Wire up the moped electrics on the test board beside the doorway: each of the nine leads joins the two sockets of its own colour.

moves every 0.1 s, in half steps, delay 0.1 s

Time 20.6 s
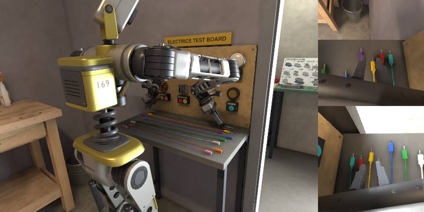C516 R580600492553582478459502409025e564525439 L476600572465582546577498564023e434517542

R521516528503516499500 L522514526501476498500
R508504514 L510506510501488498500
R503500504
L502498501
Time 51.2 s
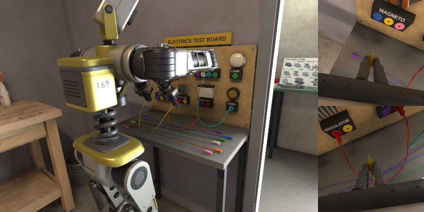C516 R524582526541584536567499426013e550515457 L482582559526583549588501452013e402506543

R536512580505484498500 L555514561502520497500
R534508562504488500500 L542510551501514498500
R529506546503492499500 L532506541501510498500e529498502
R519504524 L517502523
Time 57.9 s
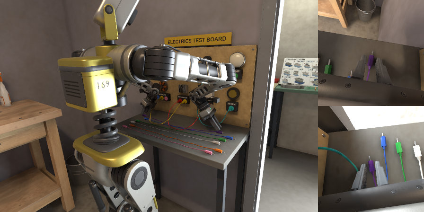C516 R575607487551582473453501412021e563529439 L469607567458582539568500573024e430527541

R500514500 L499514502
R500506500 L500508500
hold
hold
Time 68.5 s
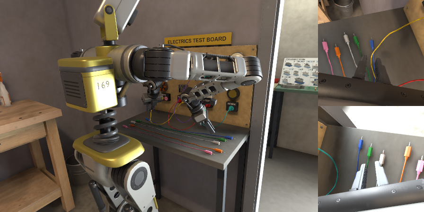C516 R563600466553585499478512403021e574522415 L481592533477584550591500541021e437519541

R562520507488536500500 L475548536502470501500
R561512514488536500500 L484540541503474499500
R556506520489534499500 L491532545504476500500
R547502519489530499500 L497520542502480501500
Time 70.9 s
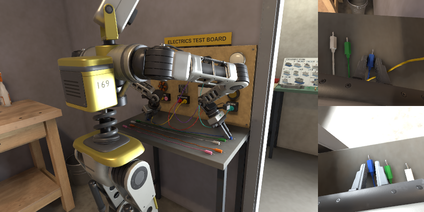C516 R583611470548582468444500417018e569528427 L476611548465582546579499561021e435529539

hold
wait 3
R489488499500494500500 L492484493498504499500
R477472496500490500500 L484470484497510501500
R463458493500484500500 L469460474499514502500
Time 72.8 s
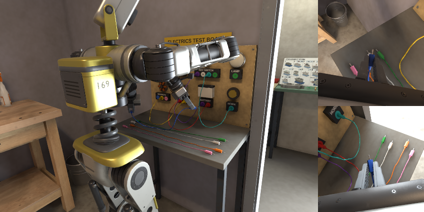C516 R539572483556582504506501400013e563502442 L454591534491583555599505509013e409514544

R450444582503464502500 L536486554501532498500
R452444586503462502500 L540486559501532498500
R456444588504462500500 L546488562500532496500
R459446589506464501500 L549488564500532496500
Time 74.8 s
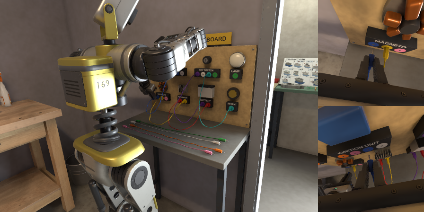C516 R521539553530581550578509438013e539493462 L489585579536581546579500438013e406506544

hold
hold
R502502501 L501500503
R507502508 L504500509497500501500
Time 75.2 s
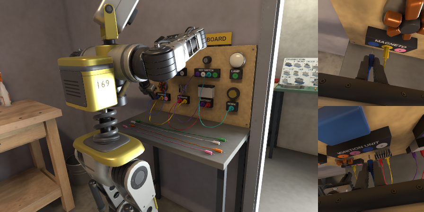C516 R521539553530582549578509438013e539493462 L488585579536581546579500438013e406506544

R515502515 L510500515
R514502517 L512500516499500502500
R512502516 L513500514
R512500516 L512498516
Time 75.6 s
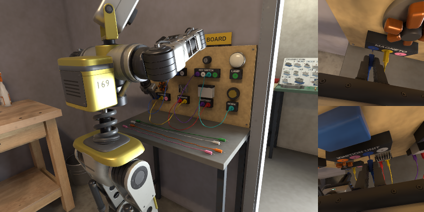C516 R524540556530582549578509438013e538495463 L490585582535582545579500438013e409506544

R517500519 L514500519
R522500526 L521500528
R525500530 L524500532
R523500529 L521500528
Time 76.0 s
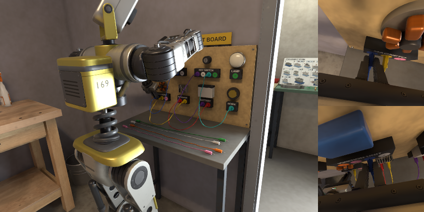C516 R525540558529582548578509438013e536496465 L492585584534583544579500439013e412506544

R518500521 L515498522
R509500509 L508498511
R501500498 L500498500
R500500496 L499498497
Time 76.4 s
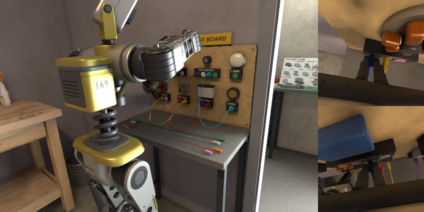C516 R525540558529583548578508438013e535496465 L493585585534584543579500438013e413506544

L499498497
hold
hold
hold
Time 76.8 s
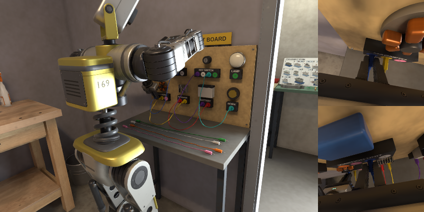C516 R526540558530582550578509438013e537495464 L492585585535582545579500439013e411506544

hold
R499498497500500500510 L499498497500500500510
R499498497500500500508 L499498497500500500508
hold
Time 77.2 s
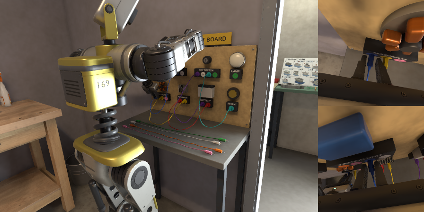C516 R526540558530582550578509438023e537495464 L493585584535582545579500438022e411506544

R500500500 L499500502
R497498494500504500500 L493496496
R488492477500508500500 L483488481500496500500
R480490457500512500500 L471482466500490500500
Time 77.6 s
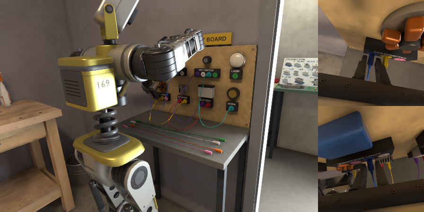C516 R525539557531582549577509437021e537495464 L491584584535582545579500439021e410506544

R475494438497518501500 L461478451500486500500e464484494
R480504420497526501500 L453480441499478502500
R493520407497530501500 L448486434499472502500
R506534398497534501500 L448492434499466502500
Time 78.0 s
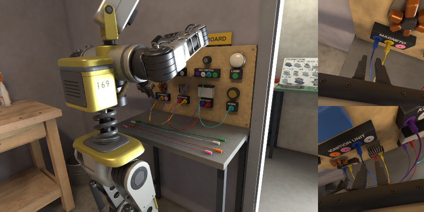C516 R520539542537582543566509426021e541491460 L482580572528583549587500450021e403503543

R516546397496538500500 L453498437499464502500
R523552401496538500500 L457506442499462502500
R529558406496538500500 L461510446500462500500
R536562410496540500500 L467512449500462500500
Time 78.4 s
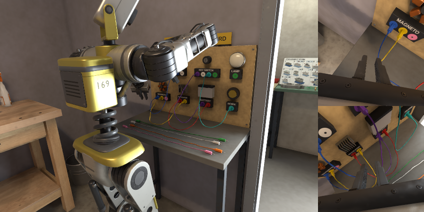C516 R524549521548583530544507411021e548491455 L472580559513583554597501475021e400504542

R542566413494540499500 L473516455499462502500e537504507
R542566416494538499500 L474520460499460502500e542506507
R543566419496538500500 L478522465499460502500e540516506
R546568422497538501500 L482526471500462500500
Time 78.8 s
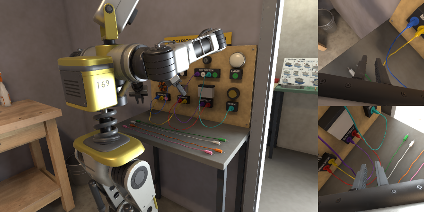C516 R533563502554583513517504401021e555496451 L466583550497583556600501504021e406506544

R548570426496538500500 L485530478500462500500
R550570427496538500500 L489530482500462500500
R551570430497538501500 L493532484502462501500
R554570436498538499500 L495532488502462501500
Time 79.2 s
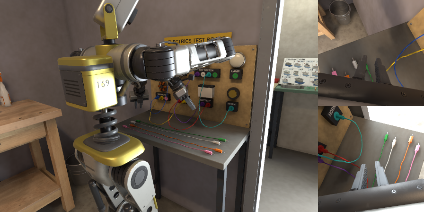C516 R543578486555583495488502401021e562504444 L463590545481583553595501532021e414512544

R558570441498538499500 L497532489500462500500
R561570445497536501500 L498532492500462500500
R563568448497532501500 L499532493500462500500
R567564455498530499500 L499530493500462500500
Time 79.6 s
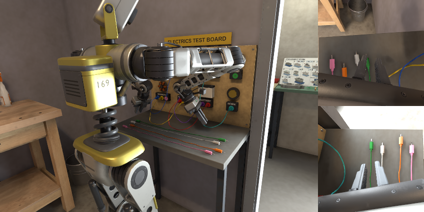C516 R556593473552583478461500408021e567513436 L462597543466582546581501558021e421518544

R565554465499526497500 L499526493500464500500
R559538476499522497500 L500524496500466500500
R549520486500518500500 L500520496503468499500
R532508495500512500500 L500514496502476501500
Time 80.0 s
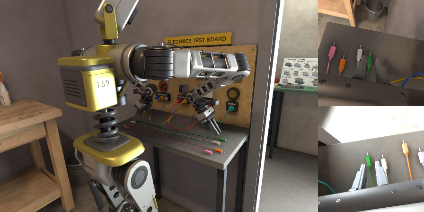C516 R570604466548582468444500417021e570519429 L462602541455582535563501578021e426524542

R516500500 L501506498500488500500
hold
hold
hold
R501516498500498500500 L496516503501504498500
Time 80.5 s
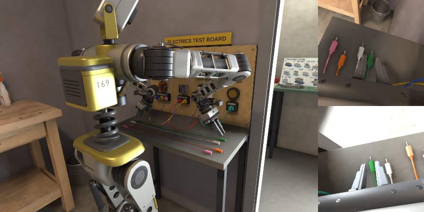C516 R573604465546582466441500419021e570520428 L462604541452582532556501583021e427526542

R502530497502496501500 L495532504501506498500
R500532496 L495534504
R502524497 L499526502500502500500
R501514498 L500516500
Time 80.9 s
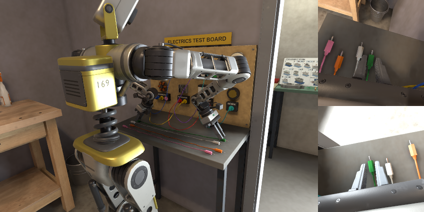C516 R573609465547582468443500418021e570522428 L462609542453582533558500581021e427528541

R500506500 L500506500
hold
hold
R500500500500500500479 L500500500500500500479
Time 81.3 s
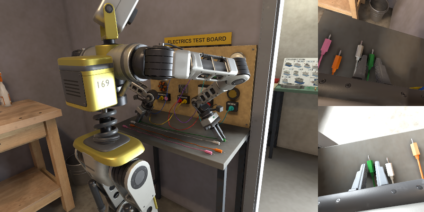C516 R573611465547582468443500418021e570523428 L462611542454582533559500581021e427529541

hold
hold
hold
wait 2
R498490499500492500500 L510484494501510498500
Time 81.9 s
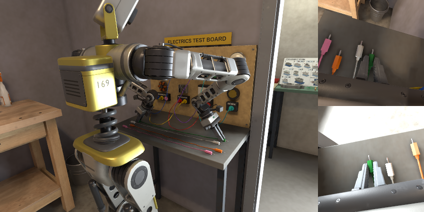C516 R573611465547582468443500418013e570523428 L461611542454582533558500581013e427529541

R496478495500486500500 L525468489502522497500
R497468494500482500500 L541456480502530497500
R496460495500476500500 L552450472502536497500
R496454495502472501500 L563440464501538494500
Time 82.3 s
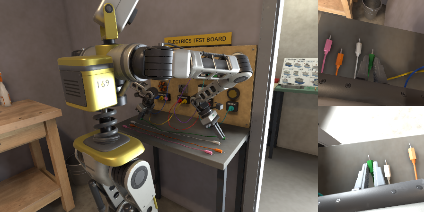C516 R573607464550582472450500413013e571520426 L466605539460583540569498572013e429526541

R494448494502470501500 L571434459500536491500
R496444495500468500500 L577430456499536493500
R497442498500466500500 L577430456499538493500
R497438498500466500500 L577432456499538490500e546458487
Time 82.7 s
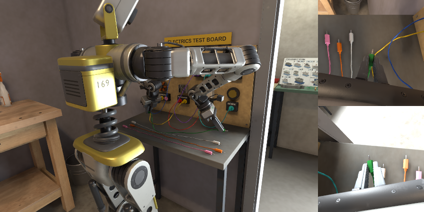C516 R571596463554583485471501404013e574512419 L482591531478584549586493550013e438519540

R497434501502464501500 L578432459499536490500
R500432504502462501500e503452454 L582432463500536491500
R501432510502462501500e500456454 L585432467501536489500
R507432516500464500500 L587434471502536488500
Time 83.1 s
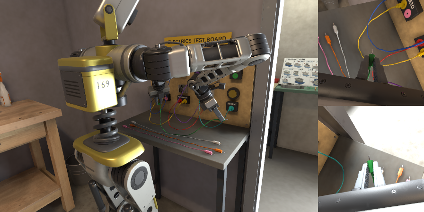C516 R571581463556583501499502400013e576503409 L499576522498585553596487524013e447510538

R511432522503464499500 L591434473502536488500
R514434528503462499500 L593436474501536487500
R518434533502462501500 L591436473501536487500
R521434537502462501500 L591436473501536487500
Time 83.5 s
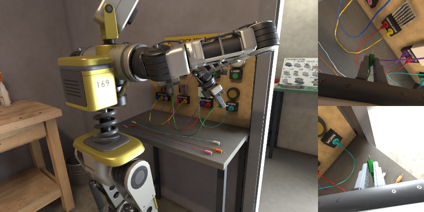C516 R573567468553583518527504404013e575496398 L518562515520584551598478497013e454502533

R523434540503462499500 L594436472500536488500
R527436545504464500500 L595438473500536488500
R532440550504466500500 L594442475500536488500
R534446554503466499500 L599450487500536488500
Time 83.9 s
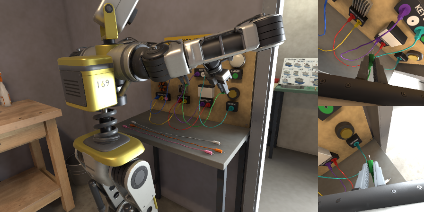C516 R578552476545583533552506415013e574493390 L539548509540581543591470472013e459497529

R538452555503468499500e495484509 L604462498500536488500
R539464558503472502500 L594478516502532492500
R539474556502476501500 L580492529503526495500
R536484550503480499500 L563500535504516497500
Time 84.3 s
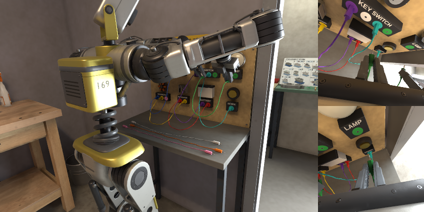C516 R586542488536582545570508429013e573490392 L560539508555578531579465449013e465497524

R530492540503484499500 L546504533503510499500
R518496521 L524504518502504501500
R505498507
hold
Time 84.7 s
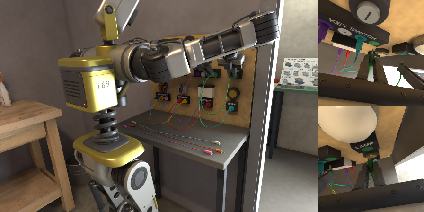C516 R592540497530581550578509438013e574490397 L570539514558577527573465442013e469500520

R500500500
L499500502
hold
hold
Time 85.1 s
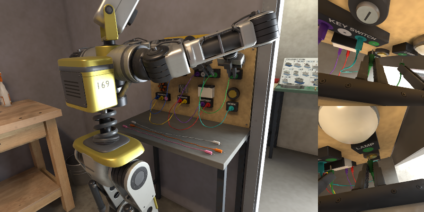C516 R592540497530581550578509438013e574490398 L570539514558577528574465442013e469500520

R501502498
hold
hold
hold
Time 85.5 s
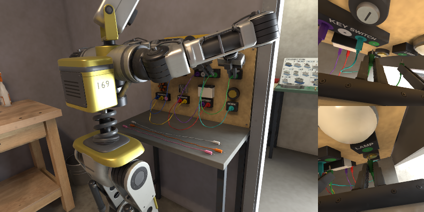C516 R593540497530581550578509438013e574490398 L570539514558577528574465442013e469499520

hold
hold
hold
hold
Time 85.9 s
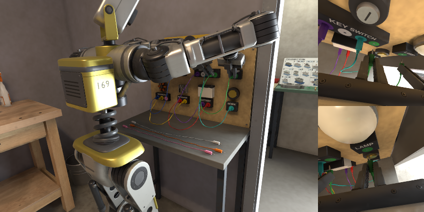C516 R593540497530581550578509438013e574490398 L570539514558577528574465442013e469499520

R506500510 L509502509
R511498518500498500500 L515504518
R513500518 L515504518
R513500514 L513500514
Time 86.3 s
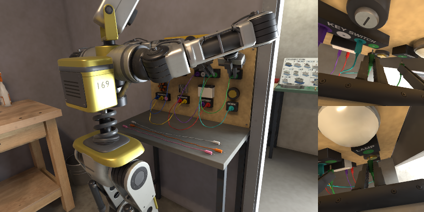C516 R594540499530581550578509438013e574490399 L572540516558577528574465442013e470500519

R512498516 L513498514
R514498519 L514498519502500501500
R519498524 L521498528
R521498528501500498500 L524500532
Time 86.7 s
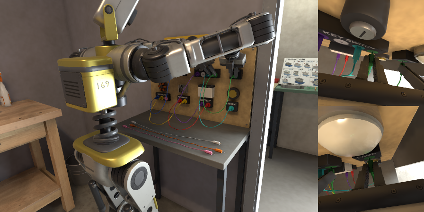C516 R596540502529582549578509438013e574491403 L574540519557578527574466442013e472501517

R520498525 L523500529
R516498520 L517500523
R507498508 L508500511
R499498497e500492479 L500500500
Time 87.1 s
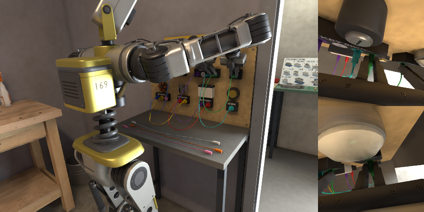C516 R597540503529583548578508438013e573491406 L575540520556579527574467442013e474502515

R496498495 L497500498
hold
hold
hold
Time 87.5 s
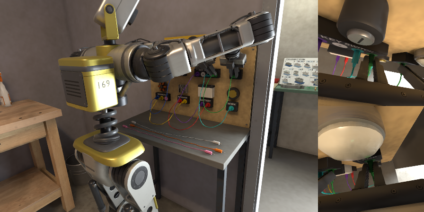C516 R597540503530582549578509438013e574490404 L575540520557577528574466442013e472501518

R498498499
L498498499
hold
hold
R498498499
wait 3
R498498499500500500510 L498498499500500500510
R498498499500500500508 L498498499500500500508
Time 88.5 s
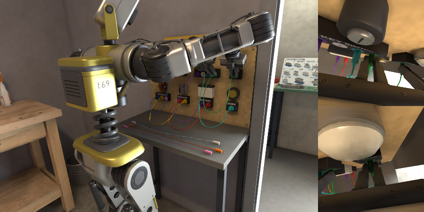C516 R597540503530582549578509438013e574490404 L575540520557577528574466442023e472501517

hold
hold
hold
R494498490500502500500 L490498492500498500500
R483492472500506500500 L476492482499494502500
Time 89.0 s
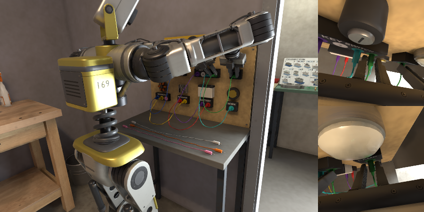C516 R597540503530582550578509438021e574490404 L575540520557577528574466442021e472501517

R468494455500512500500 L456490473499488502500
R456502443500516500500 L439492466501482503500
R450520438497520501500 L422506468502476505500
R446536433497524501500 L406520475501472507500
